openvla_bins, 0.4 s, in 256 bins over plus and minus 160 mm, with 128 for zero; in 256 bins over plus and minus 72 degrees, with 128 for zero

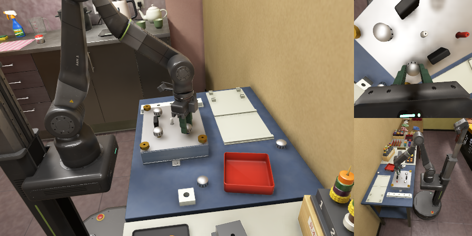R 36 32 903, 11 83 54, 45 -53 72, 34. Base. Camera 608, -10 -83 -54

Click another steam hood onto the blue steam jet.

128 122 124 128 128 128 0 128 128 128
